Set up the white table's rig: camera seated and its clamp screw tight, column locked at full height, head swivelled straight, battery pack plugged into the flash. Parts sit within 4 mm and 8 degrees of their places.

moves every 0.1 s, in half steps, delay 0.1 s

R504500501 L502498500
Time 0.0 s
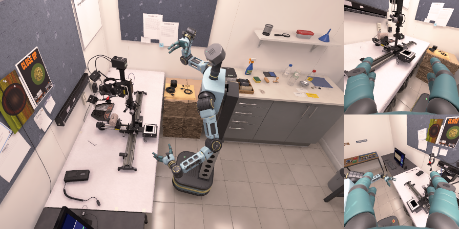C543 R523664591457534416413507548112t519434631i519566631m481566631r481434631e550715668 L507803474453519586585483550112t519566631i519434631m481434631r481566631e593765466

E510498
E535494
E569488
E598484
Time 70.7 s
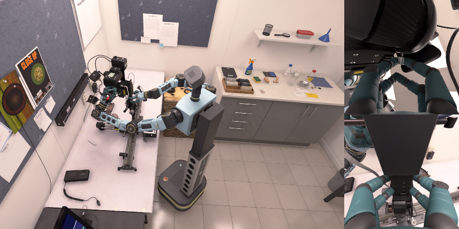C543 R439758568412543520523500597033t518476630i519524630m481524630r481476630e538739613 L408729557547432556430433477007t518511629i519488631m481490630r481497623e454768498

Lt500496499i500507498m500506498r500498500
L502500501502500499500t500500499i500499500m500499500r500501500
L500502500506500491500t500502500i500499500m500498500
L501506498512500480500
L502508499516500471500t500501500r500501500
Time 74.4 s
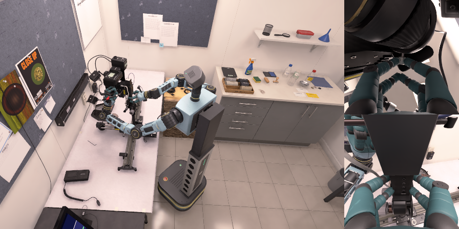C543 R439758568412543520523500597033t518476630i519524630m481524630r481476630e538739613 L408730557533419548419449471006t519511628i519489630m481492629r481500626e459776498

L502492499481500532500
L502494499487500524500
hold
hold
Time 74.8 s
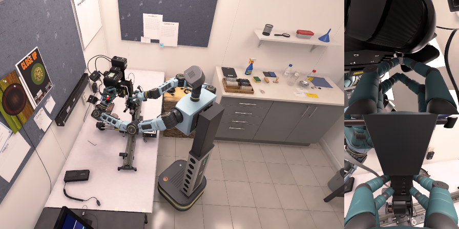C543 R439758568412543520523500597033t518476630i519524630m481524630r481476630e538739613 L408729557546431556429433477006t519511628i519489630m481492629r481500626e454768498

hold
hold
L504498499
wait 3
Lt500470480i500546454
hold
Lm500541459r500465463
hold
Lt500471481i500545456m500539461r500467465
Lt500485493i500527484m500521486r500483486
Lt500501500i500499500m500496500r500504500
L502500499504500493500t500502500i500498500m500494500r500506500
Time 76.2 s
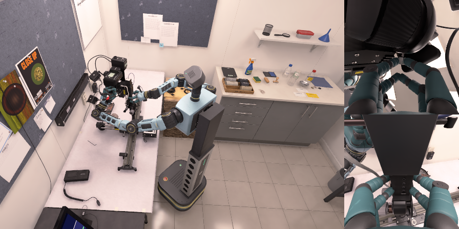C543 R439758568412543520523500597033t518476630i519524630m481524630r481476630e538739613 L408729557547432556430432477008t519511629i519488630m481491628r481501625e454768498

L502502499509502484500t500501500
L502506501516502473500
L504504501520500466500m500499500r500501500
L506504502521500460500t500504502i500501500m500494502r500511505
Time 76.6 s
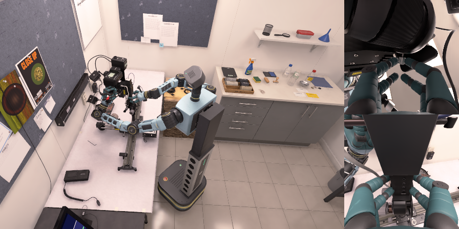C543 R439758568412543520523500597033t518476630i519524630m481524630r481476630e538739613 L408730557538423551422443473011t519513629i519486630m481486629r481506626e457773499

L508504500524500459500t500500501i500507498m500502500r500504503
L508504500524500457500t500495499i500513495m500509497r500496499
L508504500525500455500t500491496i500516493m500514494r500488495
L508500500524500457500t500503502i500494502m500496503r500508503
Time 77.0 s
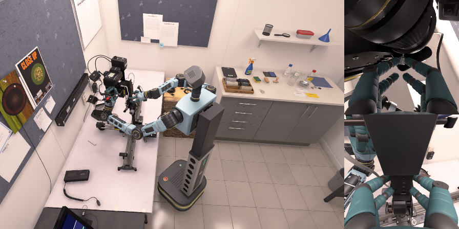C543 R439758568412543520523500597033t518476630i519524630m481524630r481476630e538739613 L408730557518410540411468467008t519513629i519489629m481491627r481506627e466785499

L508496500524500459500t500505502i500492502m500491504
L508494502523500461500t500506502i500491502m500491504r500511504
L506494502520500464500t500503501i500495501
L506496502516500473500t500501500i500499500m500499500
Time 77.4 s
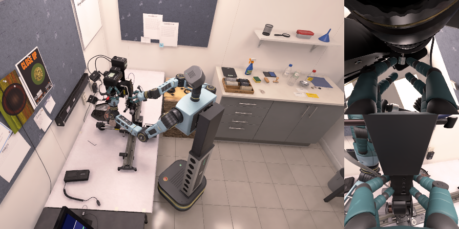C543 R439758568412543520523500597033t518476630i519524630m481524630r481476630e538739613 L408730557496404528407494464020t519518631i519482631m481483631r481516631e476793502

L504496499509500484500t500499500i500502500
hold
L502498499t500498500m500499501
Lt500494500i500505500m500499500r500496500
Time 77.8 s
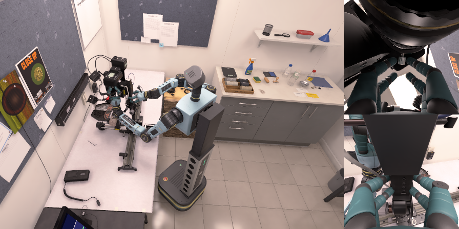C543 R439758568412543520523500597033t518476630i519524630m481524630r481476630e538739613 L408730557489404524407502464018t519517631i519483631m481483631r481517631e479794503

Li500505500
Lt500495500i500505500r500496500
Lt500500499i500501499r500496500
Lt500484492i500523488m500523490r500479490
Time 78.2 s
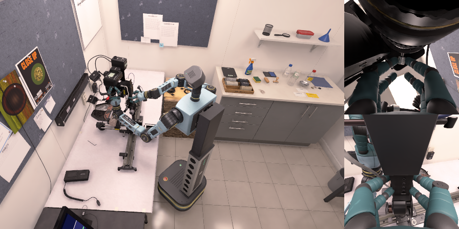C543 R439758568412543520523500597033t518476630i519524630m481524630r481476630e538739613 L408730557489404524407502464011t519513632i519486632m481482631r481513631e479794503

Lt500472483i500539472m500539475r500464474
Lt500467479i500544464m500543468r500462467
Li500541467m500541470r500476479
L500500500497500505500t500469480i500539469r500482485
